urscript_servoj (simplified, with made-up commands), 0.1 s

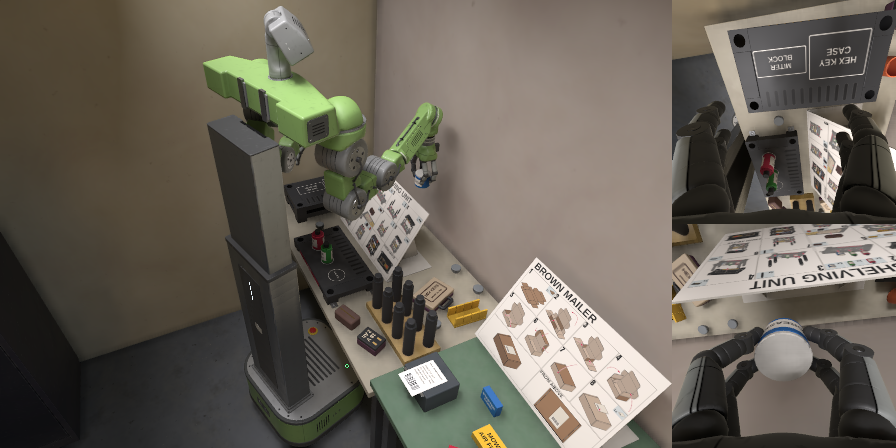R joints -11 4 77 32 60 -148 2, 555 -103 1058, 1 0 -100, 35 93 0, 41, tips 19 -29 146, 18 28 146, -18 28 146, -18 -29 146. L joints 30 -35 84 65 117 151 -118, 385 372 1000, 0 0 -100, 91 -43 0, 126, tips 18 74 147, 18 -74 147, -18 -74 147, -18 74 147. Torso joints 795. Base. Camera -624 -1076 2022, 48 62 -62, 78 -63 -3
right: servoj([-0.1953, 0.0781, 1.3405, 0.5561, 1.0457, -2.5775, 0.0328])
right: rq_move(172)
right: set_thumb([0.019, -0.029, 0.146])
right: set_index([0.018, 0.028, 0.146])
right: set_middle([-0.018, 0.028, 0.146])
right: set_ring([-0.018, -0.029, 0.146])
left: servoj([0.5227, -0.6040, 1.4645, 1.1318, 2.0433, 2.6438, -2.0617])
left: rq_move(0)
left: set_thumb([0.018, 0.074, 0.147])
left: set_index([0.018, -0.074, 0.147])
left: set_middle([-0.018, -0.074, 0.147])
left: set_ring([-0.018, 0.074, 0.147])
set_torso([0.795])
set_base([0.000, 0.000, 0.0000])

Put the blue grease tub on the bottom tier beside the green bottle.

right: servoj([-0.2559, -0.0013, 1.4309, 0.5483, 1.0822, -2.6110, 0.0535])
right: rq_move(202)
right: set_thumb([0.018, -0.016, 0.143])
right: set_index([0.018, 0.009, 0.140])
right: set_middle([-0.018, 0.010, 0.141])
right: set_ring([-0.018, -0.010, 0.140])
left: servoj([0.5221, -0.6015, 1.4628, 1.1307, 2.0440, 2.6433, -2.0605])
set_base([0.000, 0.000, -0.0001])
